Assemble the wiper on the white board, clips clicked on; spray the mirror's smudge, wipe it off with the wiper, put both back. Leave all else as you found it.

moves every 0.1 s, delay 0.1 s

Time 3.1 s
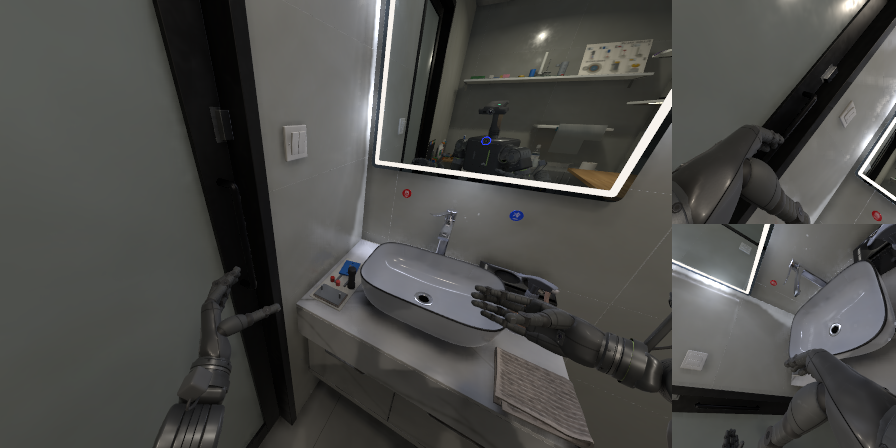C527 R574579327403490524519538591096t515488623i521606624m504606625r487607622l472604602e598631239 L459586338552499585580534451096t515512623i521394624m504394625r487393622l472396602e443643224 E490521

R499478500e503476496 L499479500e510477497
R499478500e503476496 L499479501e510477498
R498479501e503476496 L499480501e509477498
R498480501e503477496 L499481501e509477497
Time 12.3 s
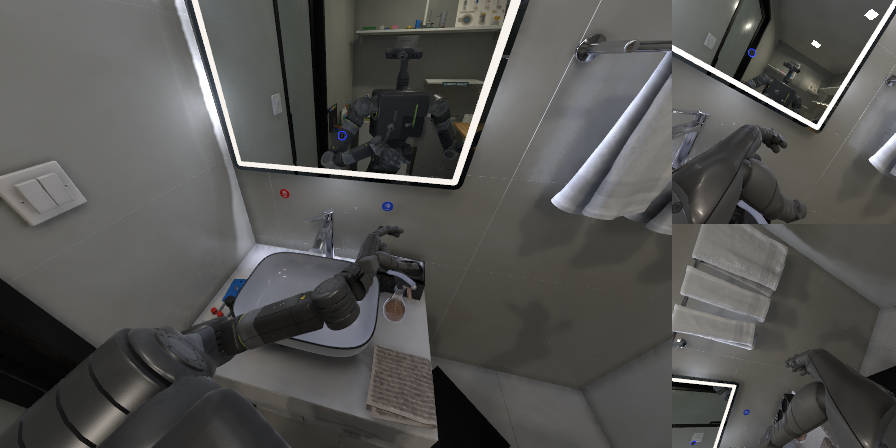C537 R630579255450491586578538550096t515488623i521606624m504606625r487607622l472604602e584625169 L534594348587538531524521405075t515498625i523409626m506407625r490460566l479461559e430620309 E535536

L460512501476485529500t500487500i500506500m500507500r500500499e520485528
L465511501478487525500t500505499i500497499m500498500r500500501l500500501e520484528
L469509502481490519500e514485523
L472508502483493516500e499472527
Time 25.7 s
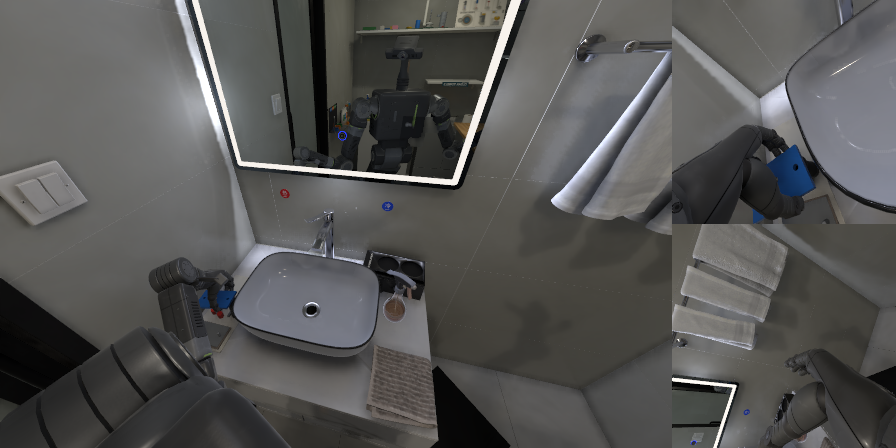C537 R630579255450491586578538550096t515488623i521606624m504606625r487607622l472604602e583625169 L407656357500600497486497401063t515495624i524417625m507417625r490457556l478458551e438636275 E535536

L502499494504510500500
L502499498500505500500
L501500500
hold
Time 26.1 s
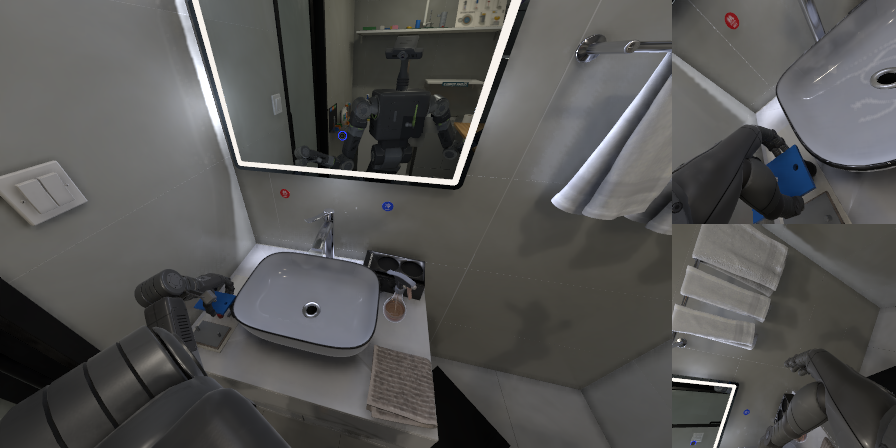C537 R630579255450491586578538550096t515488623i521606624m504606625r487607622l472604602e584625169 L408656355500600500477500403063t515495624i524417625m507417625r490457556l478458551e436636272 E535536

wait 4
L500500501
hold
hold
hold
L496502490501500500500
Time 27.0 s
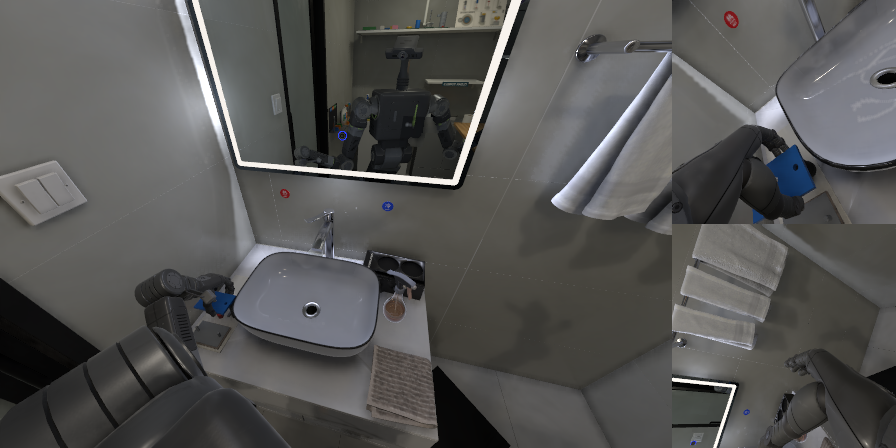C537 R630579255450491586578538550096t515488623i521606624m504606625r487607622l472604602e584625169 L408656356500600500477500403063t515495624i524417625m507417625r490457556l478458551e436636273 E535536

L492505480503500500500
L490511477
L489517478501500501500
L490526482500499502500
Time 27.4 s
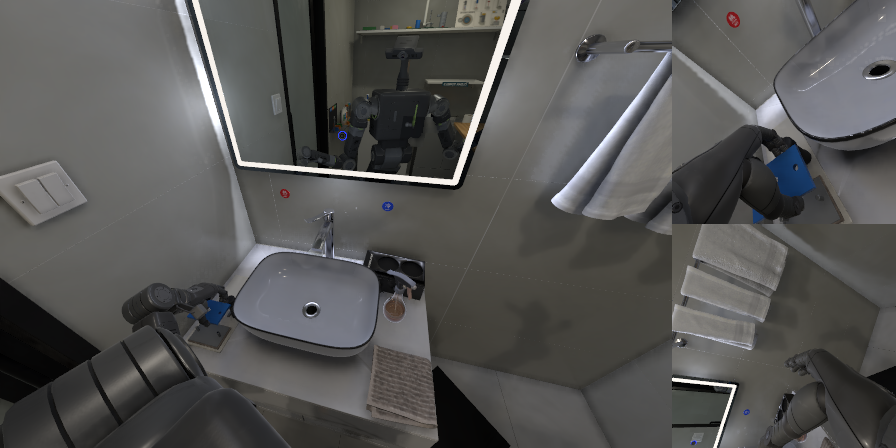C537 R630579255450491586578538550096t515488623i521606624m504606625r487607622l472604602e584625169 L404660347500600503477503403063t515495624i524417625m507417625r490457556l478458551e437637264 E535536

L491532487499499503500e509502487
L494528492
L498519497499500501500
L499510499
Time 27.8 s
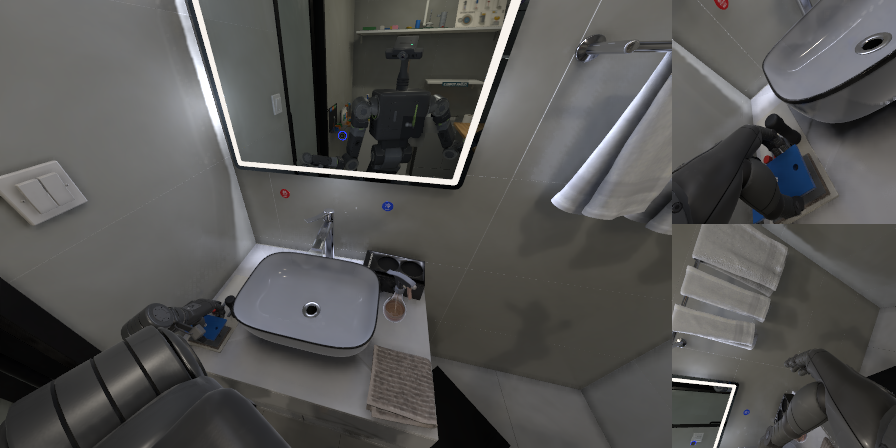C537 R630579255450491586578538550096t515488623i521606624m504606625r487607622l472604602e584625169 L401672343497600502478502402063t515495624i524417625m507417625r490457556l478458551e440638260 E535536

L500503500
hold
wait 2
L501500501
L501503501
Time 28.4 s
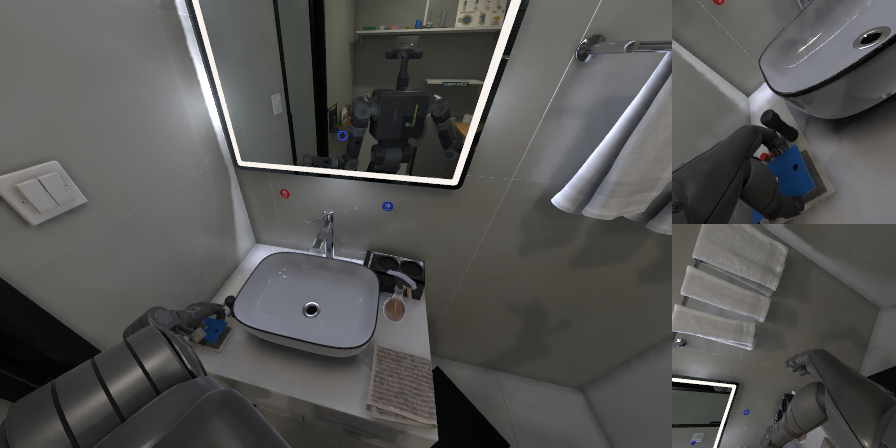C537 R630579255450491586578538550096t515488623i521606624m504606625r487607622l472604602e584625169 L401673342497600502478501402063t515495624i524417625m507417625r490457556l478458551e440638260 E535536

L501505501
L500505501
L500505501
L500505501
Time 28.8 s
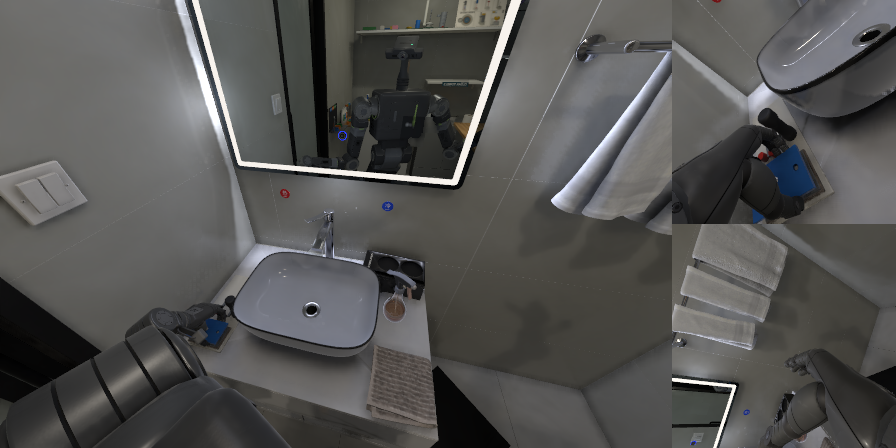C537 R630579255450491586578538550096t515488623i521606624m504606625r487607622l472604602e584625169 L401675343497600502478501402063t515495624i524417625m507417625r490457556l478458551e441638260 E535536

L501505501
L501505500
L500505500
L500505501
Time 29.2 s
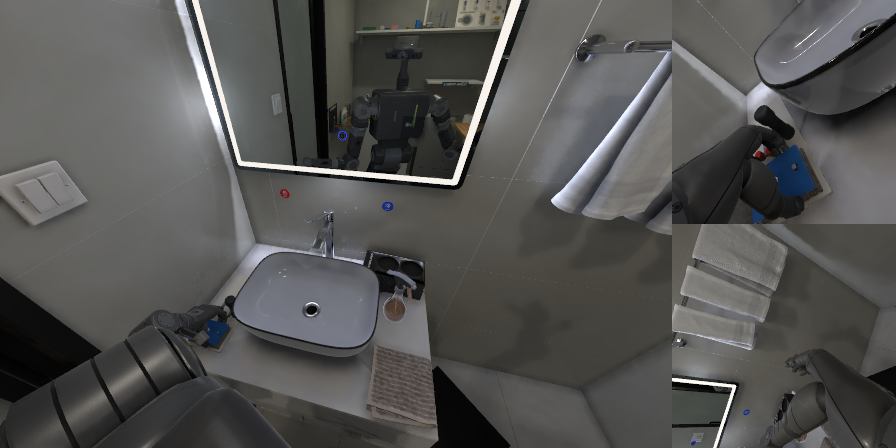C537 R630579255450491586578538550096t515488623i521606624m504606625r487607622l472604602e584625169 L401677342497600502478501402063t515495624i524417625m507417625r490457556l478458551e441638259 E535536

L500503501
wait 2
Lt500486500i500507500m499507499
Lt500497500i500502500m500502500
Lt500501500i500499500m500499500
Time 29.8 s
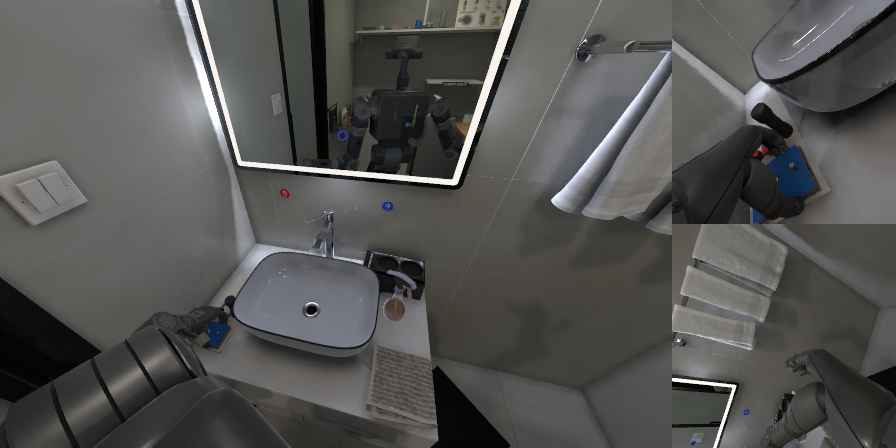C537 R630579255450491586578538550096t515488623i521606624m504606625r487607622l472604602e584625169 L401678343497600502478501402065t515496624i524417625m506416626r490457556l478458551e441638259 E535536

Lt500501500i500499500m500498500
L501500501t500501500i500498500m500498500
Lt500502500i500497500m500498500
Lt500503500i500497500m500497500
L500500500t500501500i500497500m500497500r500501501l500500501
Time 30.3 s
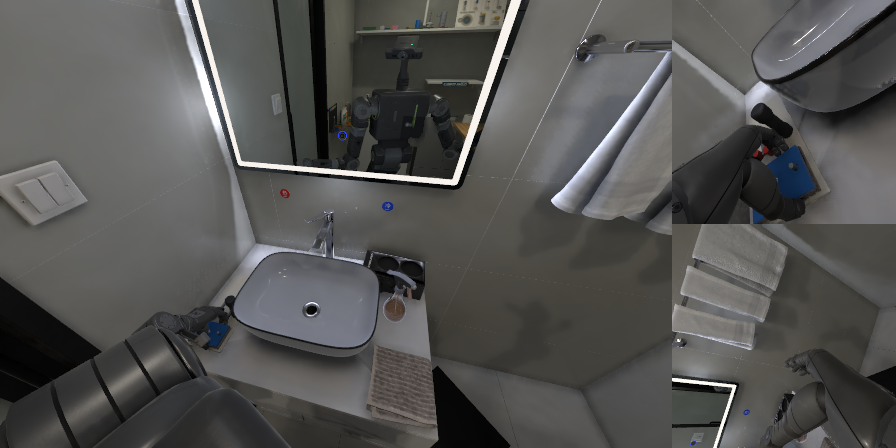C537 R630579255450491586578538550096t515488623i521606624m504606625r487607622l472604602e584625169 L401678343497600502478501402071t515499624i524413625m506413626r490457556l478458551e441638259 E535536

L500497500i500496500m500496500r500503503
L500489500t500498500r500502506l501502505
L499482503499500501500t500495500i500505500m500505500r500501509l501502508
L494481508497501503500t500490500i500512500m500511500
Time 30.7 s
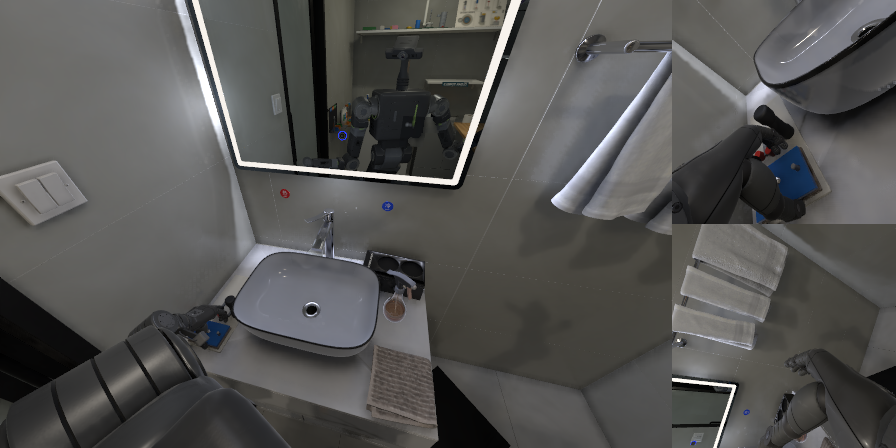C537 R630579255450491586578538550096t515488623i521606624m504606625r487607622l472604602e584625169 L401674343497600502478501402071t515497624i524411625m506411626r490460562l479460556e440638259 E535536

L490485516496503505500t500487500i500512500m500512500
L486490527494505507500t500488500i500512500m500512500r500500501e479494528
L485495535493507510500t500489500i500510500m500511500e478492535
L490498539493508512500t500490500i500505500m500506500
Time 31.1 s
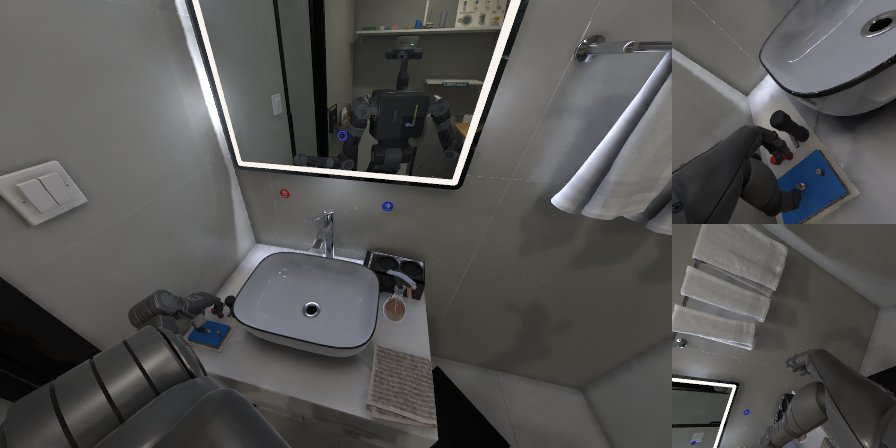C537 R630579255450491586578538550096t515488623i521606624m504606625r487607622l472604602e584625169 L395670352486599494472490405041t515483624i524427625m506427626r490460566l479461560e432635270 E535536

L497500535495508512500t500501500m500501499
L500502523497506508500t501495499i499505499m500504498r500500499l500500499
L501504511498503504500t500498500i500502500m500502500r500501500
L501502504t500496500i500502500m500501500r500500499
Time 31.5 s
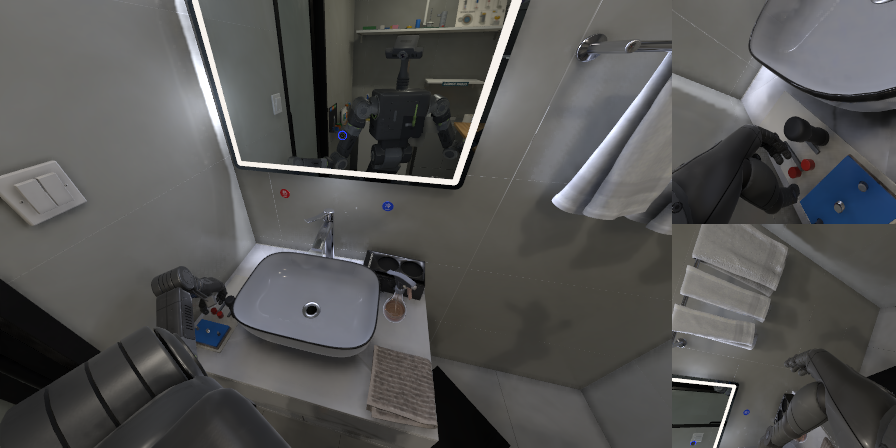C537 R630579255450491586578538550096t515488623i521606624m504606625r487607622l472604602e584625169 L393671362474596490465481408031t515477624i524432625m506431624r490460566l479461559e427633278 E535536

Lt500501501i500499501m500499501r500500501
Lt500498500i500501500m500501500r500499500
Lt500499500i500499500m500500501l500500501
hold
Li500499500m500499500
Lr500501500
hold
L499501501500501500500
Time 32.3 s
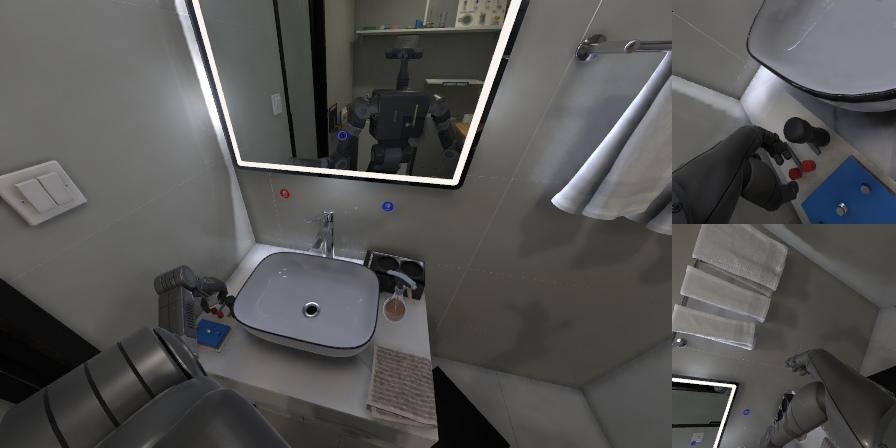C537 R630579255450491586578538550096t515488623i521606624m504606625r487607622l472604602e584625169 L393671362474596490465481408031t515476624i524431625m506430625r490460566l478461560e428633279 E535536

L493506503
L489511504
L492516503
L497517501
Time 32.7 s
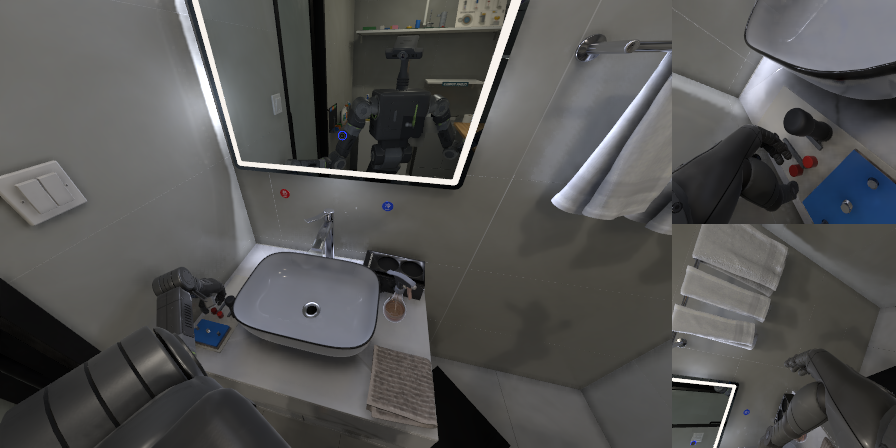C537 R630579255450491586578538550096t515488623i521606624m504606625r487607622l472604602e584625169 L390676363474596490465481408031t515476624i524431625m506430625r490460566l478461560e426632280 E535536

L500513500
L501509500t500496500i500504500m500504500
L500509499t500495500m500505500
Li500502501m500505500
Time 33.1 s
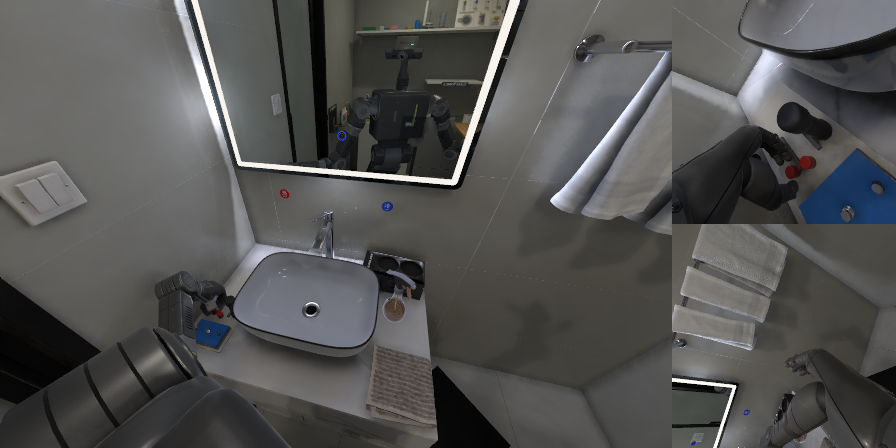C537 R630579255450491586578538550096t515488623i521606624m504606625r487607622l472604602e583625170 L390678365474596492465483408026t515474624i523435624m506432625r490460566l478461560e426632280 E535536

Lt500496500i500502501m500505500
L499507497t500496500i500502501m500505500
Lt500496500i501502501m500505500
Lt500496500i501502501m500505500
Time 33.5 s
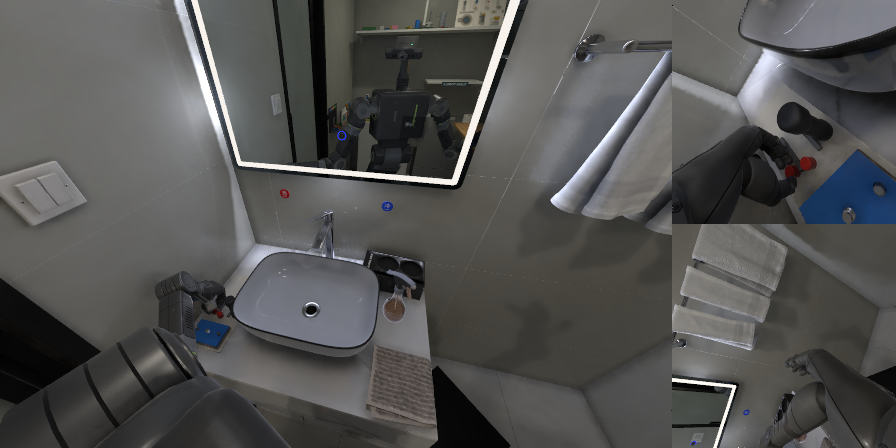C537 R630579255450491586578538550096t515488623i521606624m504606625r487607622l472604602e583625169 L390678365474596492465483408014t515469624i523440625m506440625r490460566l478461560e426632280 E535536

Lt500501500i501500501m500505500
Li500497501m500505500
Lt500494499i500501500m500502499l500500499
Lt500489497i500502499r500499498l501500498
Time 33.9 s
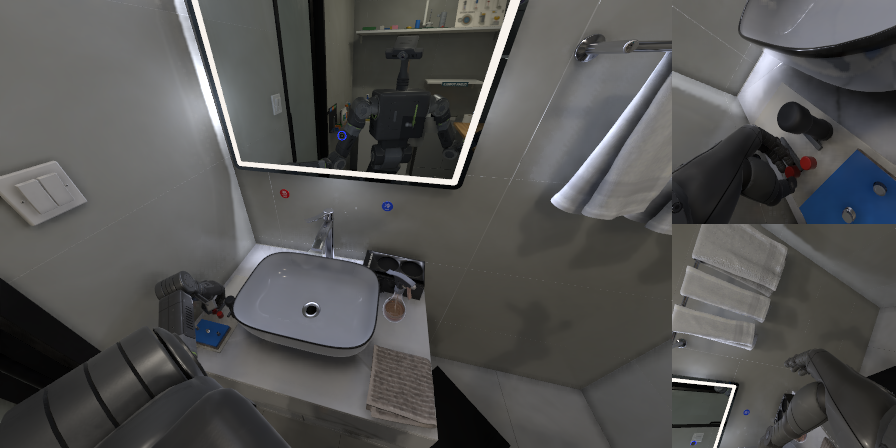C537 R630579255450491586578538550096t515488623i521606624m504606625r487607622l472604602e583625169 L390678365474596492465482408012t515469625i523441625m507444626r490460566l478461560e426632280 E535536

hold
Lt501491498i500502500m499503499r500500497l500500498
L500506497t501493498m499504498r500500498l500500498
hold
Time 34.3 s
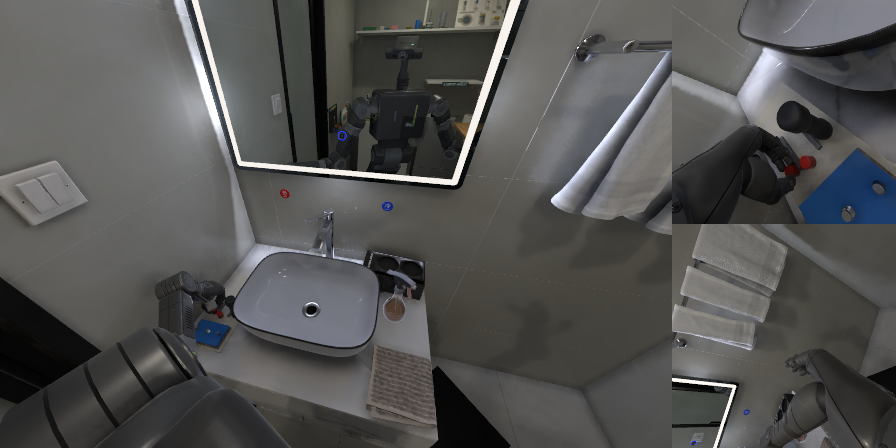C537 R630579255450491586578538550096t515488623i521606624m504606625r487607622l472604602e583625169 L389678364474596492465482408010t515467624i523442625m506443625r490460563l479460557e426632280 E535536

hold
hold
L500496497
L501487496
L502482492500500501500r500499499l500500499
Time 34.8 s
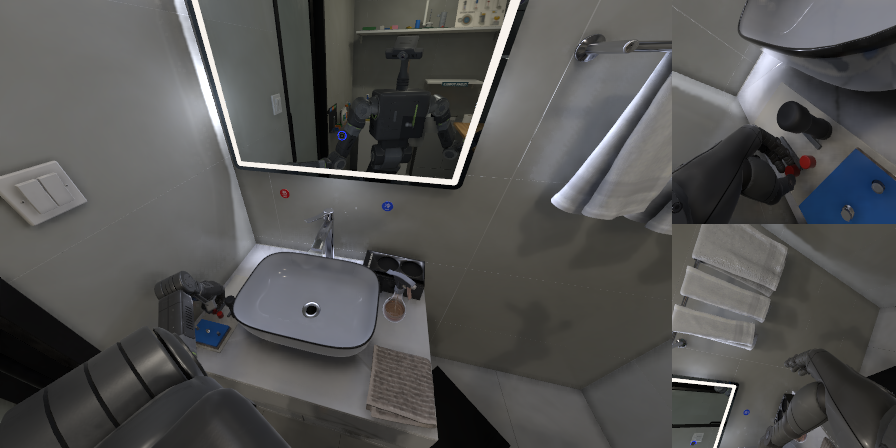C537 R630579255450491586578538550096t515488623i521606624m504606625r487607622l472604602e584625169 L390677363474596491465481408004t516462623i523443625m506445624r490460562l479460557e426632279 E535536

L503482484t500497499i500502499
L502486472t500497499m500501500r500499498e504505477
L500491471t499502503i500503501m501502502r500501504l500501504e504505477
L499497483t499503503i500501502e502502487
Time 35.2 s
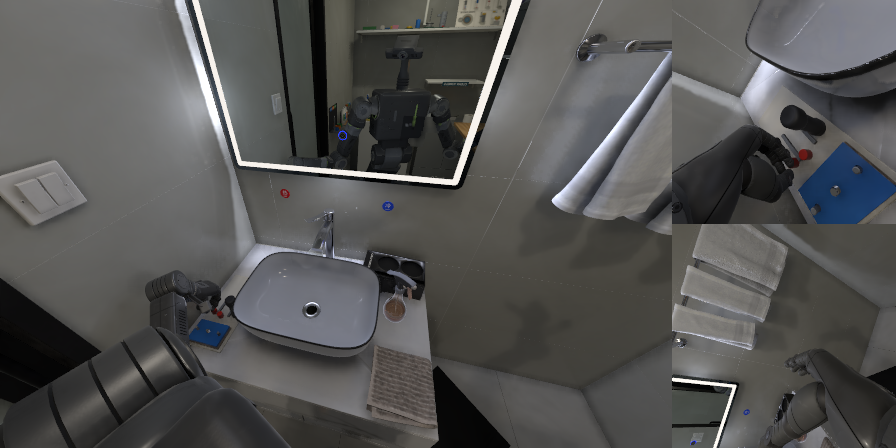C537 R630579255450491586578538550096t515488623i521606624m504606625r487607622l472604602e584625169 L390670355473596491465482408000t516458622i523445624m506446624r490459561l479460556e427634271 E535536

Lt499501502i500503501m500503501
Lt500495500i500504500
Lt500493498i500504498m500503498l501499500
L502499504501496500500t500498499i500500499m500499499
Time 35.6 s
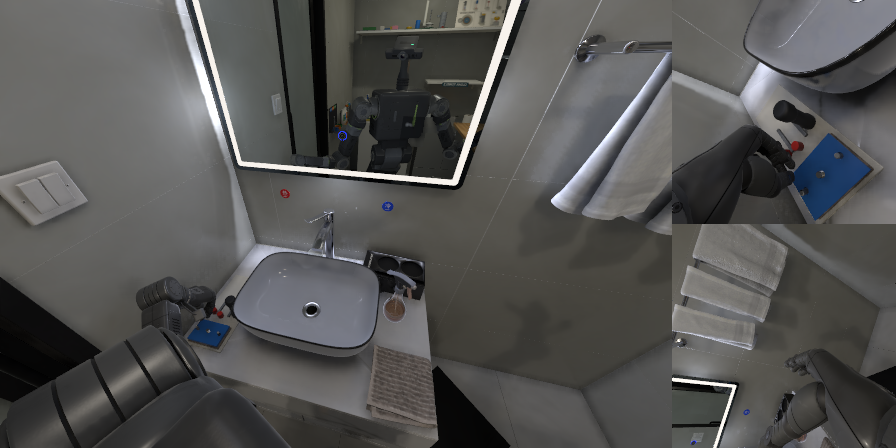C537 R630579255450491586578538550096t515488623i521606624m504606625r487607622l472604602e584625169 L390670352473596491465481408000t515459625i524448626m506449626r490460566l478461560e427634270 E535536

L504499508503490501500t500507500i501491500m500491500
L506499515506483502500t500515500i501485500m500484500
L508499521507477503500t500516500i500485500m500484500
L508499521507478503500t500511500m500490500
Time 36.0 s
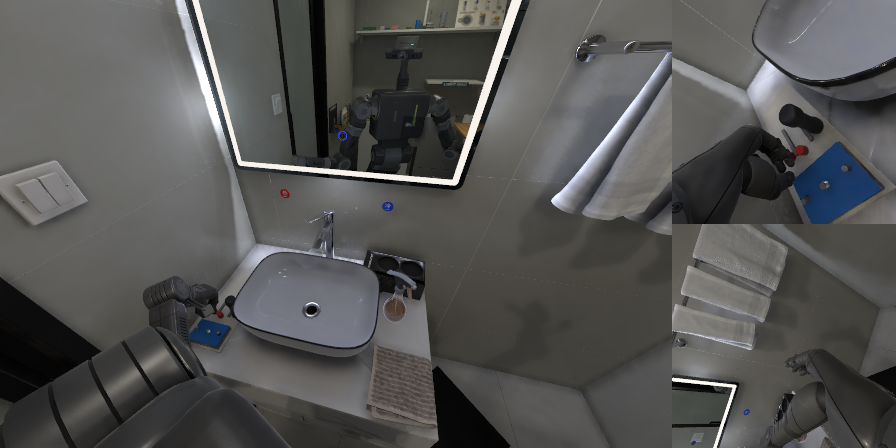C537 R630579255450491586578538550096t515488623i521606624m504606625r487607622l472604602e584625169 L391670357473596492482487402015t515468624i525438625m506437625r490460566l479461560e435636274 E535536

L507501516505483502500
L504502510503489501500
R500499500 L501503504502495501500i500499500
hold
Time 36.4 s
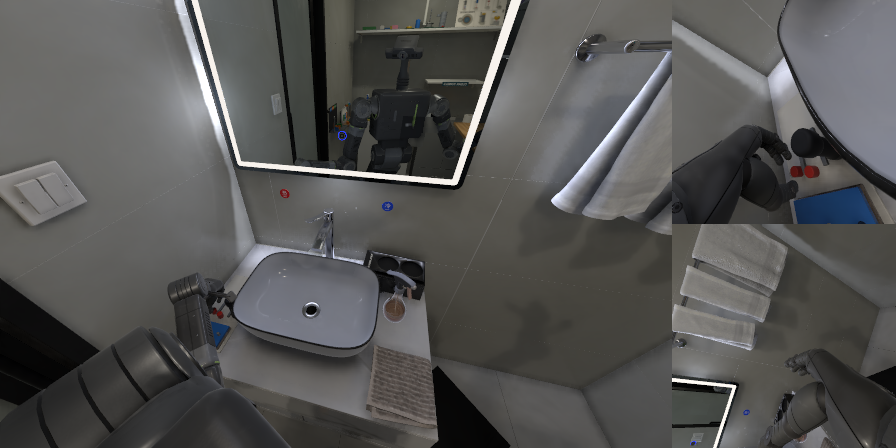C537 R630579255450491586578538550096t515488623i521606624m504606625r487607622l472604602e583625169 L393670363473596492505493400030t515476624i524431625m506431625r490460566l479461560e442637276 E535536

L500501500
L501500501
hold
hold
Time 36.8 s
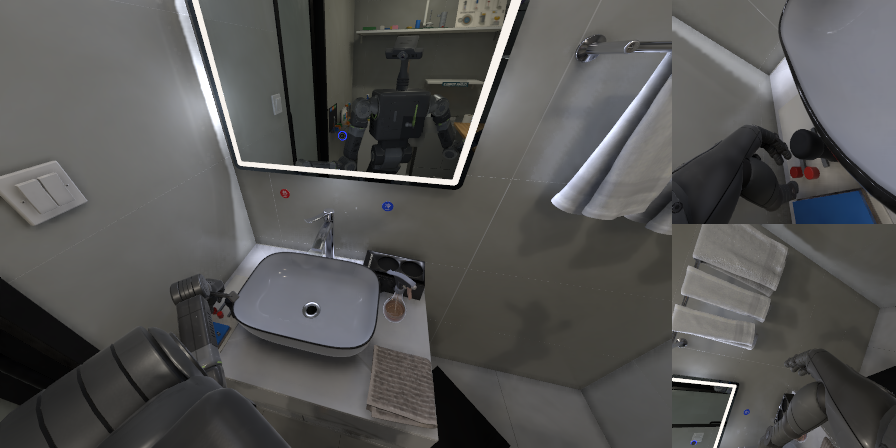C537 R630579255450491586578538550096t515488623i521606624m504606625r487607622l472604602e584625169 L394671363472596492505493400030t515476624i524431625m506431625r490460566l479461560e442637276 E535536

hold
L497502501500493500500
L493505503500485500500
L492508504500483500500
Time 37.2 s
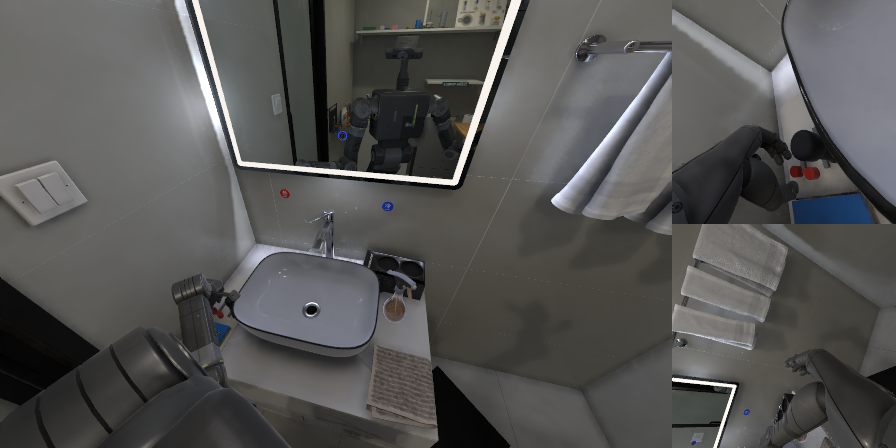C537 R630579255450491586578538550096t515488623i521606624m504606625r487607622l472604602e584625169 L392672363474596490515493401030t515476624i524431625m506431625r490460566l479461560e444637279 E535536

L492509504500484500500
L495513502500490500500
L498516501500495500500
L499513500
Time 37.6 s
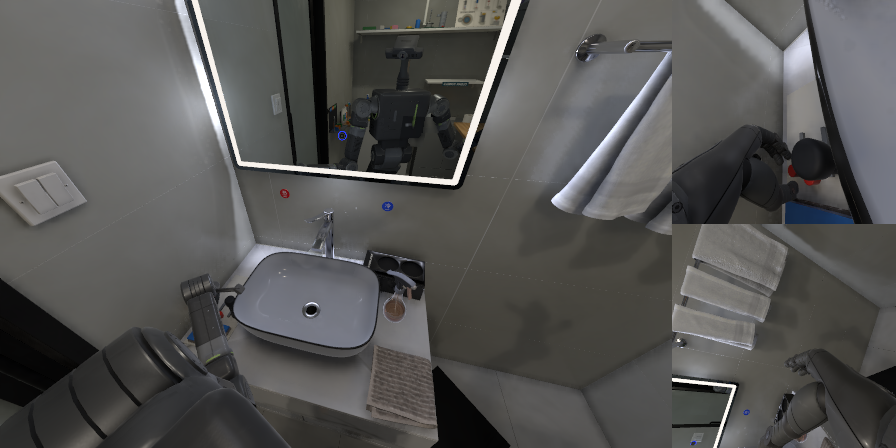C537 R630579255450491586578538550096t515488623i521606624m504606625r487607622l472604602e583625169 L390678363476596485531493405030t515476624i524431625m506431625r490460566l479461560e447637282 E535536

L500508501t500497500i500502500m500502500
L500504501t500495500i500504500m500504500
Lt500495500i500504500m500504500
Lt500496500i500505500m500504500
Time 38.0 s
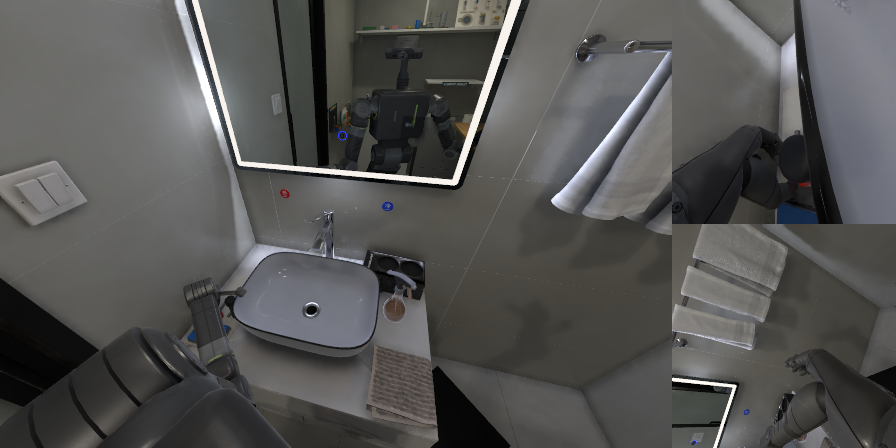C537 R630579255450491586578538550096t515488623i521606624m504606625r487607622l472604602e583625169 L390680364476596486531494405023t515472624i524433625m506434625r490460566l479461560e447637282 E535536

L501500500t500496500i500505500m500504500
Lt500496500i500505500m500504500
Lt500496500i500505500m500504500
Lt500496500i500506500m500504500
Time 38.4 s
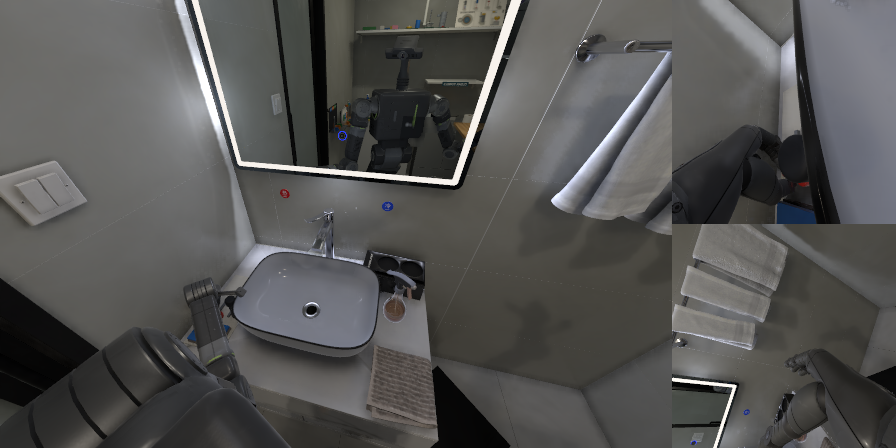C537 R630579255450491586578538550096t515488623i521606624m504606625r487607622l472604602e583625169 L390680364476596486531494405015t515468625i524438626m506438625r490460566l479461560e447637282 E535536

Lt500501500i500506500m500499500
Lt500496499i499503499m500502499
Lt501487496i498505498m500505498r500500498l500500498
L500499500t502483494i498506497m500507497r500500497
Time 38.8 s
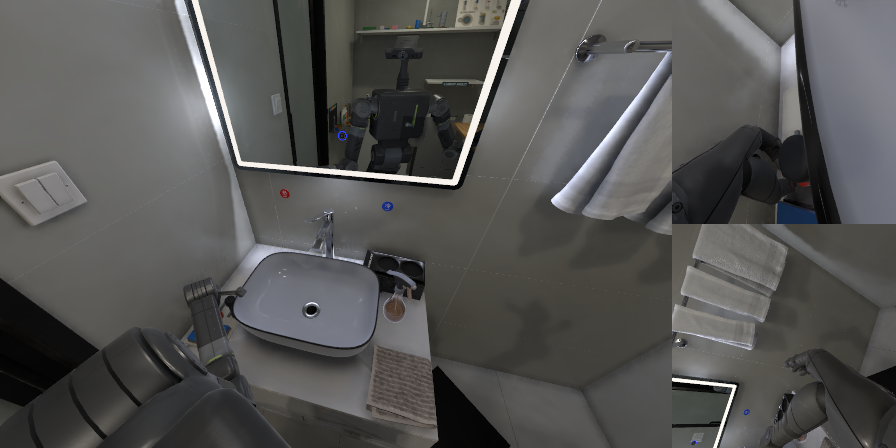C537 R630579255450491586578538550096t515488623i521606624m504606625r487607622l472604602e583625169 L390680364476596486531493405013t515467625i524440626m506439625r490460565l479461559e447637282 E535536

L500491500t502485495l500500497e502500503
L501483500498501500500t501486496i499508498r500500497
L504478497494503499500t501487496i499508497m499507497r500500497l501500498
L506478492488505496500r500500497l501499498
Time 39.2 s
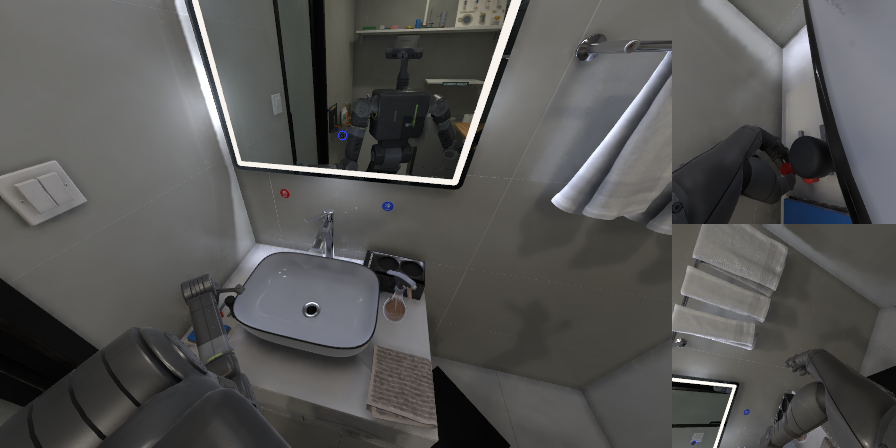C537 R630579255450491586578538550096t515488623i521606624m504606625r487607622l472604602e584625169 L390674362476596482529490405010t515465624i524440626m506440625r490460561l479460556e447637283 E535536

L507481486479507491500
L508483482472509486500t502486495i498508497m500507497r500500497l500500498
L507484480469510483500t502484494i498509497m500508497l500500498
L506486480470509483500t502482494i498510497m500509497r499499498l500500498
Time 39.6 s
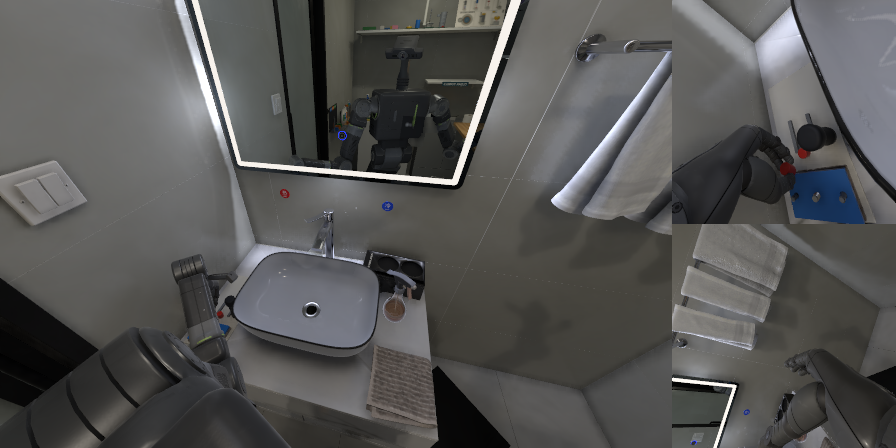C537 R630579255450491586578538550096t515488623i521606624m504606625r487607622l472604602e584625169 L394667354488587452512453412009t515465624i524440625m506440625r491460558l479460553e437632292 E535536

L505488482476508485500l500499498
L503490485484508488500i498511496r499499499
L501494489495508492500m500509496r500499499l500499499
L498499494505507496500
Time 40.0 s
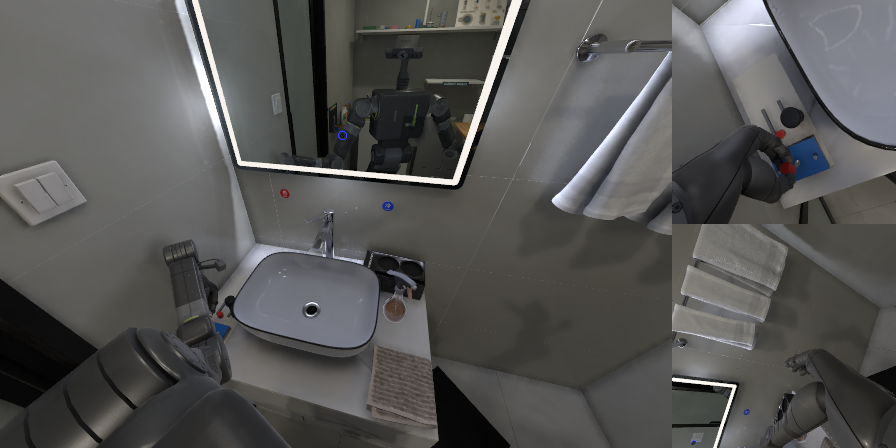C537 R630579255450491586578538550096t515488623i521606624m504606625r487607622l472604602e584625169 L395662347495575434493434426009t515464624i525440625m506441625r490459557l479459552e430627297 E535536

L495504498518507501500
L491507502528507506500r500499499
L490510503533507509500
L490510503533507511500e526518459
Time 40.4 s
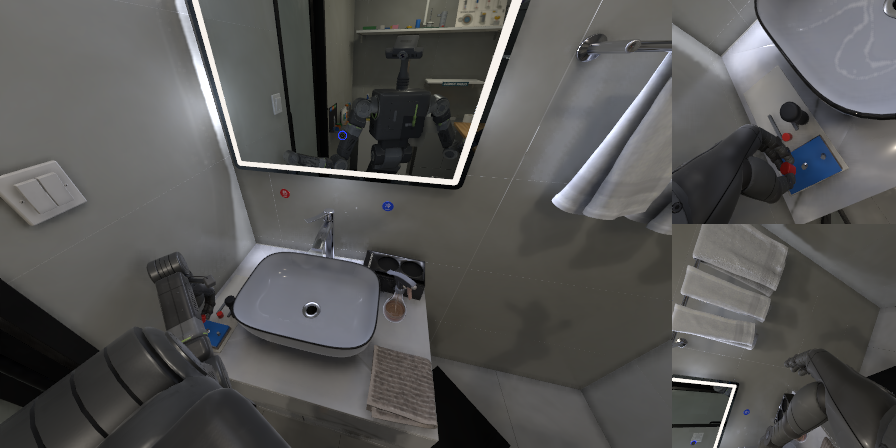C537 R630579255450491586578538550096t515488623i521606624m504606625r487607622l472604602e584625169 L391666348484592465487463408009t515464624i525441625m506441625r490458556l478458551e436634285 E535536

L491509502528507510500
L492507501522507507500
L494504499513505504500
L497501498505503502500
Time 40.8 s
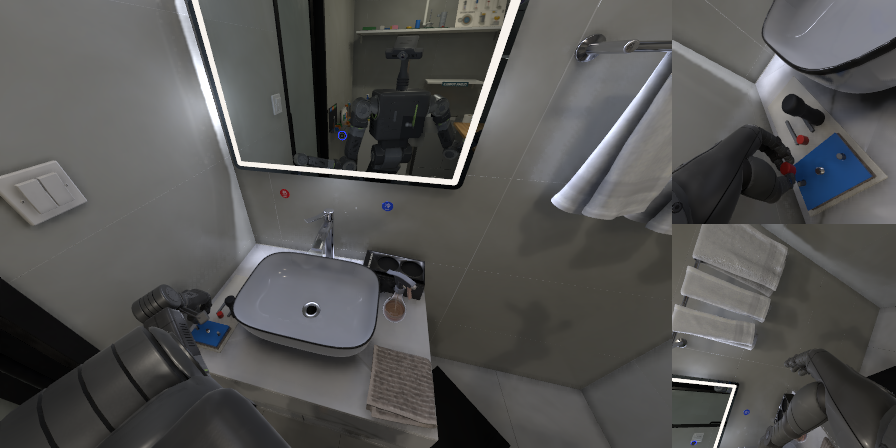C537 R630579255450491586578538550096t515488623i521606624m504606625r487607622l472604602e584625169 L387669350472596498481492402009t515464624i525441625m506441625r490458556l478458551e442638272 E535536

L499500500501502500500
L500500501500501500500
hold
hold
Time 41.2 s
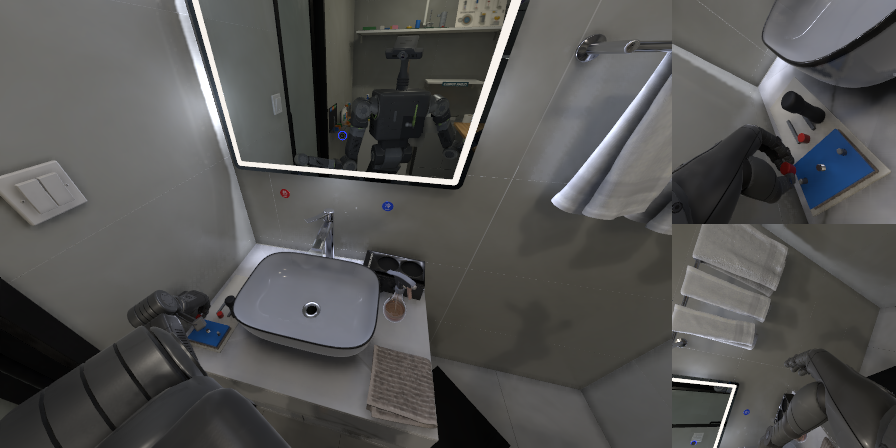C537 R630579255450491586578538550096t515488623i521606624m504606625r487607622l472604602e584625169 L387669349472596500479493402009t515464624i525441625m506441625r490458556l478458551e442638272 E535536

hold
L498499494504500495500
L496499489508500490500
L495501488508501490500
L496502491507501492500
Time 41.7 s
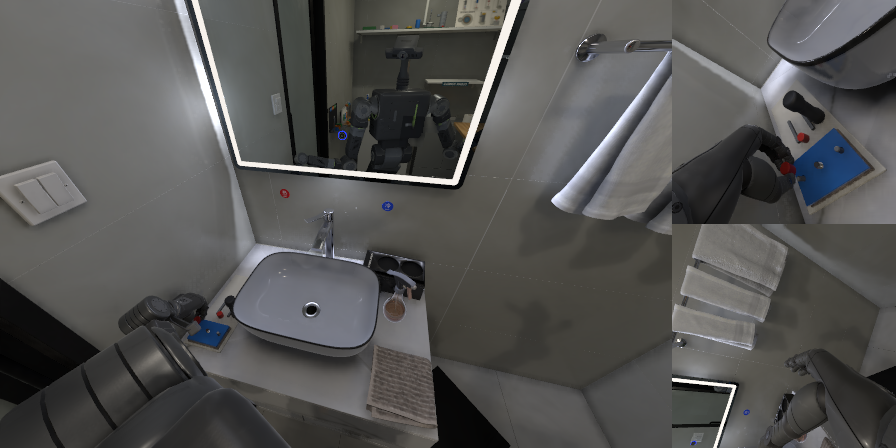C537 R630579255450491586578538550096t515488623i521606624m504606625r487607622l472604602e584625169 L386669347478598505479500402009t515464624i525441625m506441625r490458556l478458551e441638269 E535536

L498504495504500495500
L500504498
hold
L500501501
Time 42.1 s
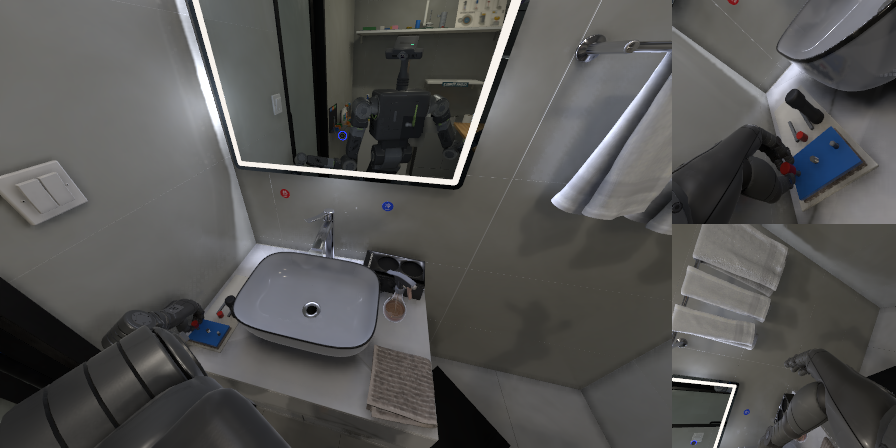C537 R630579255450491586578538550096t515488623i521606624m504606625r487607622l472604602e584625169 L385671345486598512478509403009t515464624i525441625m506441625r490458556l478458551e441638267 E535536

L500500501
hold
hold
L500502501
L500504501
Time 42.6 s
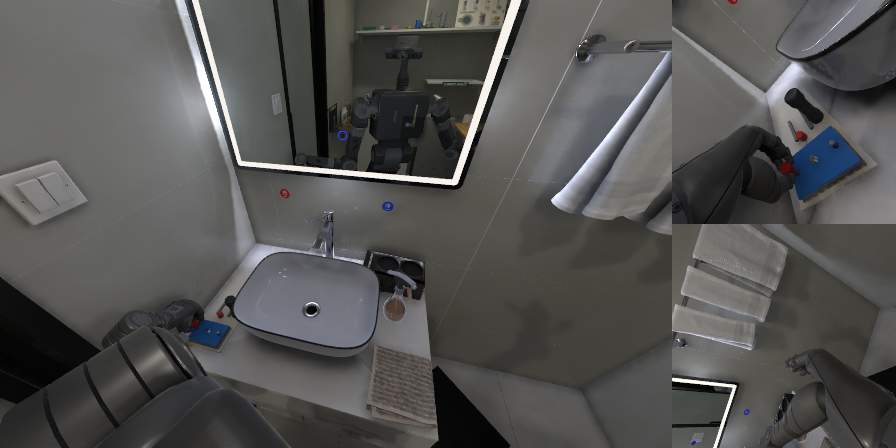C537 R630579255450491586578538550096t515488623i521606624m504606625r487607622l472604602e584625169 L385671345486598511478508403009t515464624i525441625m506441625r490458556l478458551e441638267 E535536

L500504501
L500504500
L500505500
L501505501
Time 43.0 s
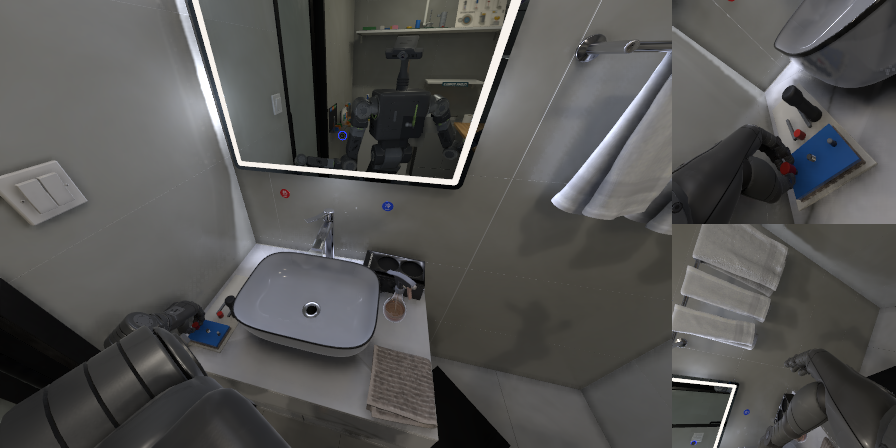C537 R630579255450491586578538550096t515488623i521606624m504606625r487607622l472604602e584625169 L385673345486598511478508403009t515464624i525441625m506441625r490458556l478458551e441638267 E535536

L501504501i497511496m500510495r500499500
L501503501
hold
hold
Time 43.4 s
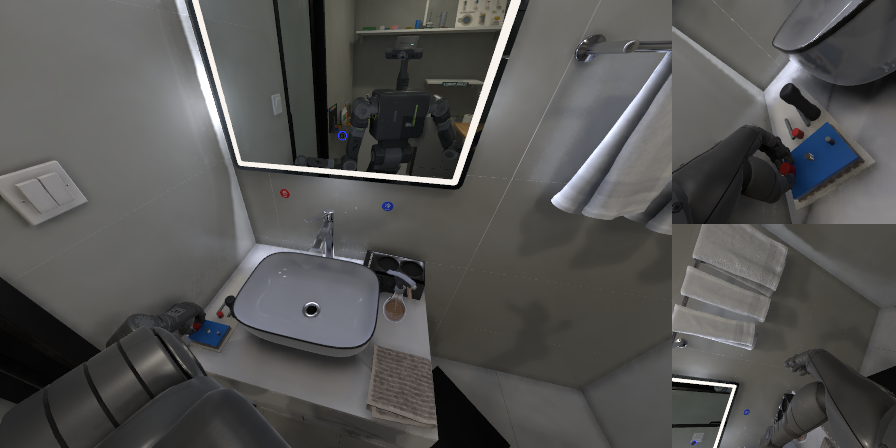C537 R630579255450491586578538550096t515488623i521606624m504606625r487607622l472604602e584625169 L385675345486598512478508403009t515465624i525441625m506441625r490457556l478458551e441638267 E535536

hold
hold
hold
hold
hold
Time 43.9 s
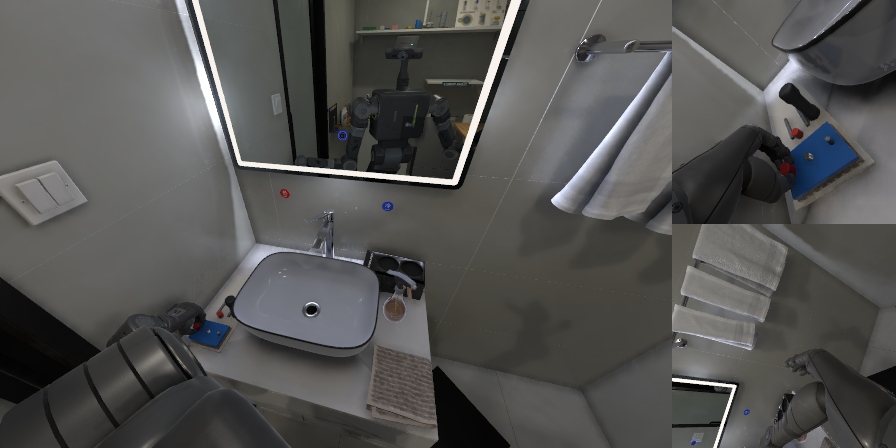C537 R630579255450491586578538550096t515488623i521606624m504606625r487607622l472604602e584625169 L385675345486598511478508403009t515465624i525441625m506441625r490457556l478458551e441638267 E535536

hold
Lt502484494i497510496m500509495
Lt501493498i499505499m500504498
Lt500501500i501500500m500499500
Li500499500
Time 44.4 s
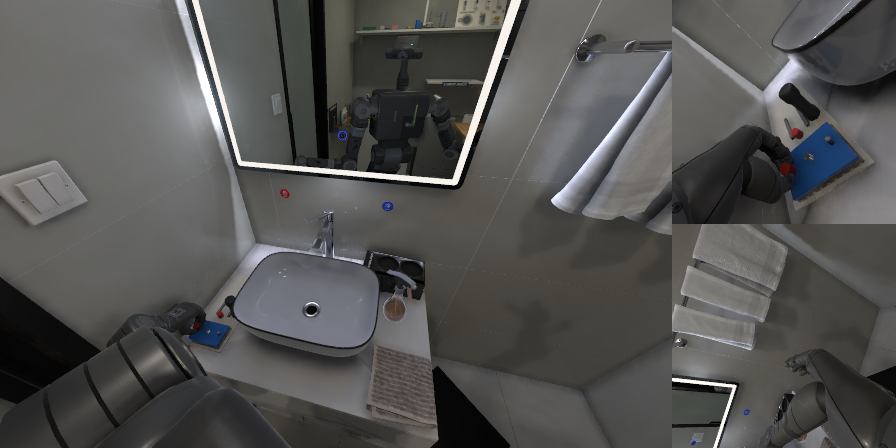C537 R630579255450491586578538550096t515488623i521606624m504606625r487607622l472604602e584625169 L385675345486598511478508403010t515466624i525440625m506440625r490457556l478458551e441638267 E535536

Lt500501500i500498500m500498500
Lt500502500i499497500m500498500
Lt500502500m500498500
Li500498500
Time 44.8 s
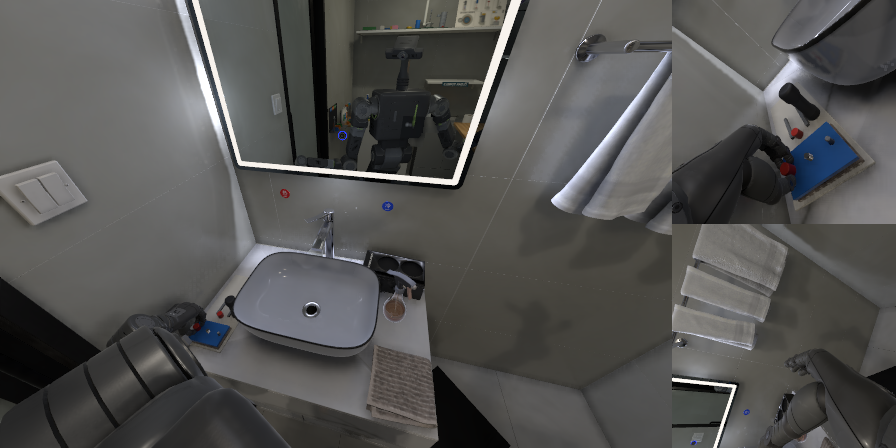C537 R630579255450491586578538550096t515488623i521606624m504606625r487607622l472604602e584625169 L385675345486598511478508403015t515468624i525438625m506438625r490457556l478458551e441638267 E535536

Li500499500r500501502l500501501
L500495500t500505500i500496500m500496500r500503504l501503503e501500503
L500488500r500502506l500502505
L500485501i499497500r500501503l500501503
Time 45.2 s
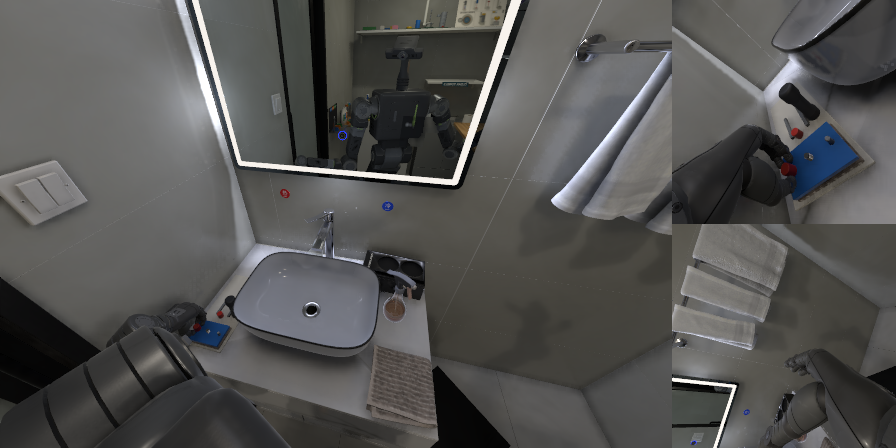C537 R630579255450491586578538550096t515488623i521606624m504606625r487607622l472604602e584625169 L385673345486598511478508403021t515471624i524435625m506435625r490459559l479461553e441638268 E535536

L500487501r500500502l500500502
L503491509r500500502l501500502
L506496521
L506500521r500500502l500500502
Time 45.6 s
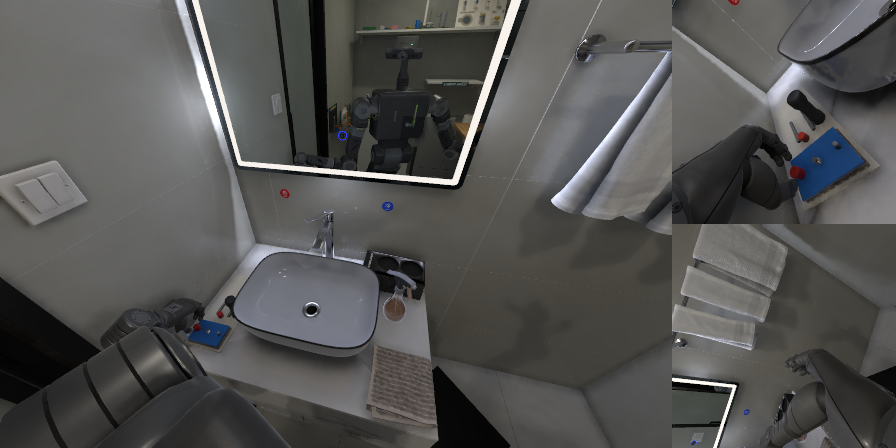C537 R630579255450491586578538550096t515488623i521606624m504606625r487607622l472604602e584625169 L386669347486598512478508403026t515473624i524433625m506433625r490460563l479461557e440638271 E535536

L503503511r500500502l500500502
L501507502r500500502
L501509499r500500502
L502512498
